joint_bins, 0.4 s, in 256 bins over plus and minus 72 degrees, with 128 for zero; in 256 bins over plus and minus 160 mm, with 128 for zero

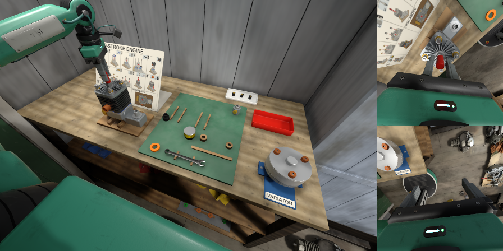R joints 150 83 -128 124 -72 104 -139, 397 -423 254, 0 0 -100, 0 -100 0, 110. L joints 128 75 -116 93 -80 100 -42, 526 544 245, 0 -1 -100, -86 -51 0, 29. Torso joints 576. Base. Head 22 46. Camera 128 30 547, 64 26 -73, 37 -93 0

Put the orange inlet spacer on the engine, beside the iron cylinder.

128 128 128 128 128 128 128 255 130 127 127 127 129 129 128 68 128 128 128 128 128 128
